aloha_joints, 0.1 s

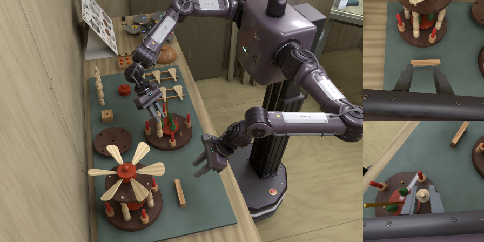R joints 104 2 -123 54 -44 60 -137, 569 74 172, -29 50 -82, 87 50 0, 20. L joints 105 90 -103 114 -54 -5 -83, 529 380 196, 59 -16 -79, -26 -96 0, 37. Torso joints 772. Base. Camera 810 978 1127, -24 -65 -72, -94 35 0
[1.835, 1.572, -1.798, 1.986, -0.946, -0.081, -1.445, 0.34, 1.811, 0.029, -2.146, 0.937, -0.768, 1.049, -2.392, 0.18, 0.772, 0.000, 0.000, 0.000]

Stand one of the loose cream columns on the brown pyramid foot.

[1.835, 1.572, -1.798, 1.986, -0.946, -0.081, -1.445, 0.34, 1.808, 0.028, -2.148, 0.936, -0.765, 1.048, -2.392, 0.00, 0.772, 0.000, 0.000, 0.000]
